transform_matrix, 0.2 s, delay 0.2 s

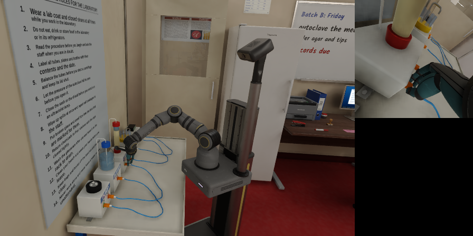R 443 -290 55, 22 -2 -98, -62 -78 -12, 8, tips 11 30 104, 20 51 106, 4 49 105. Base. Camera 804 911 813, -47 -82 -34, -87 48 5
matrix: 0.757 -0.617 0.217 0.443 -0.629 -0.777 -0.019 -0.290 0.180 -0.122 -0.976 0.055; gripper: 0.008; thumb: 0.011 0.030 0.104; index: 0.020 0.051 0.106; middle: 0.004 0.049 0.105
base: 0.000 0.000 0.000

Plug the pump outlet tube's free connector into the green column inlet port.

matrix: 0.757 -0.614 0.224 0.441 -0.625 -0.780 -0.022 -0.292 0.188 -0.124 -0.974 0.056; gripper: 0.033; thumb: 0.013 0.016 0.104; index: 0.020 0.061 0.105; middle: 0.006 0.061 0.105
